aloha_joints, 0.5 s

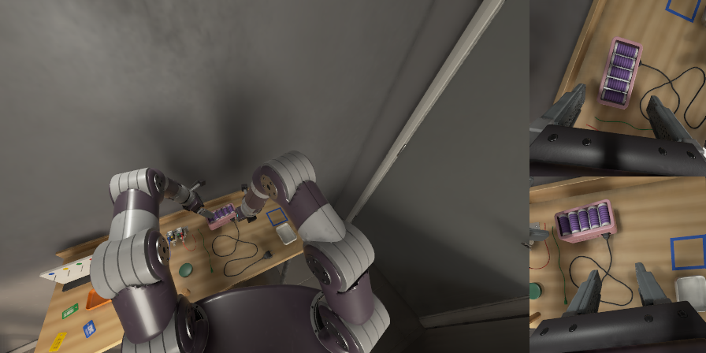R joints -31 33 19 104 82 0 104, 459 48 1030, 34 21 -92, 42 -91 -5, 53. L joints 16 38 34 72 42 37 70, 535 234 1002, 21 -36 -91, -86 -51 1, 94. Torso joints 843. Base. Camera 24 -5 1721, 70 -6 -71, -8 -100 0
[0.286, 0.661, 0.599, 1.264, 0.740, 0.648, 1.220, 1.00, -0.533, 0.575, 0.334, 1.821, 1.436, 0.005, 1.819, 0.56, 0.843, 0.000, 0.000, 0.000]

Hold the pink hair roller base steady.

[0.254, 0.791, 0.581, 1.161, 0.728, 0.664, 1.161, 1.00, -0.579, 1.134, -0.210, 1.788, 1.829, -0.046, 1.446, 0.46, 0.843, 0.000, 0.000, -0.001]
